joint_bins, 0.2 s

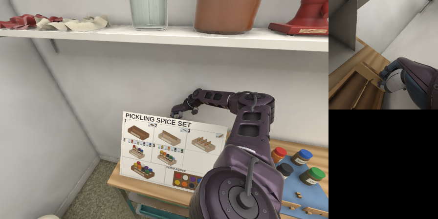R joints 94 92 -117 74 138 -45 -64, 398 -518 102, 3 9 -100, 93 37 6, 0, tips 13 32 104, 20 43 105, 5 44 105, -9 35 47, -18 35 43. Torso joints 650. Base. Head -50 38. Camera 106 -70 603, 51 -60 -62, -77 -64 0

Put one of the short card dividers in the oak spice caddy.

123 125 123 125 140 134 116 0 128 128 128 128 128 128 128 128 128 128 128 128 128 128 128 128 128 128 128 128 128
